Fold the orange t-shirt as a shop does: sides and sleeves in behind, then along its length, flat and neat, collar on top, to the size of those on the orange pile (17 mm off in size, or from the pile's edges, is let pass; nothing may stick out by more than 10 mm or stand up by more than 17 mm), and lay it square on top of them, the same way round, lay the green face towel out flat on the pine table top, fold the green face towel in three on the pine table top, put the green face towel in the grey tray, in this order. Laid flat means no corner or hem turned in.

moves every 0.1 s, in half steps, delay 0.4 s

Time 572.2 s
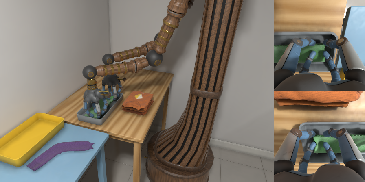C528 R459684574508600497410506457047t500467679i533500678m500533679r467500679e549587612 L440684516509600497542494410046t500533679i533500679m500467679r467500679e532603555

hold
hold
R502490501 L504490502
R502482501499500502500 L504482502
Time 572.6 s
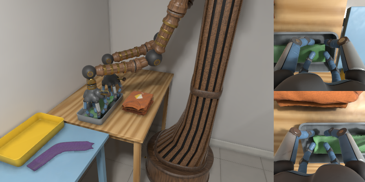C528 R460684573509600497410507457051t500464679i535500679m500535679r465500679e548586611 L440684517510599497542493410051t500535679i536500679m500464679r465500679e531602555

R504474502 L504476502499500502500e497498510
R505472503501500503500 L504470502
R505468503 L504468502501500503500
R505464504501500503500t500497500i503500500m500503500r497500500 L504466500501500503500t500503500i502500500m500497500r497500500
R505464504501500503500 L504464500500500504500
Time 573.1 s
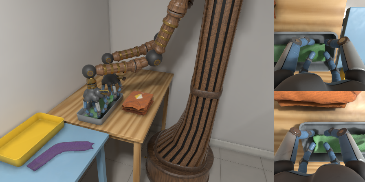C528 R459682573509600496410506457051t500464679i536500679m500535679r465500679e549586611 L440682517509600497542493410052t500536679i536500679m500464679r464500679e531602555

R506464505503500504500m500503500r497500500 L504464502500500504500i502500500
R509462509502500505500t500497500i504500500m500504500r496500500 L507464503501500503500t500503500i504500500m500497500r496500500
R513464511t500497500 L511464505503500504500i503500500r498500500
R515468510501500503500t500495500i505500500m500505500r495500500 L513464506503500504500t500505500i505500500m500495500r495500500
